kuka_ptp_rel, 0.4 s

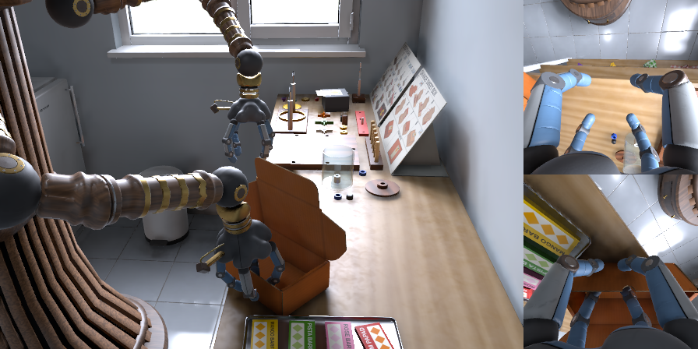R joints 58 75 -112 103 68 -61 -42, 655 -257 52, 13 16 -98, -8 99 15, 43, tips 0 -32 179, 31 0 179, 0 31 178, -31 0 179. L joints 57 96 -119 115 89 -52 9, 577 255 141, -1 -19 -98, -70 70 -13, 101, tips 0 60 179, 60 0 179, 0 -61 179, -60 0 179. Torso joints 384. Base. Camera 798 -1160 799, -11 88 -45, 99 11 -3

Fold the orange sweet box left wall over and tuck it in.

R: PTP_REL {A1 -0.04, A2 -0.10, A3 -0.06, A4 -0.17, A5 -0.04, A6 0.08, A7 -0.09}
R: GRIP(33.9)
R: SET_thumb({thumb_x 0.0, thumb_y 5.5, thumb_z 0.9})
R: SET_index({index_x -5.4, index_y 0.0, index_z 0.6})
R: SET_middle({middle_x 0.0, middle_y -4.4, middle_z 0.9})
R: SET_ring({ring_x 5.6, ring_y 0.0, ring_z 0.4})
L: GRIP(101.4)
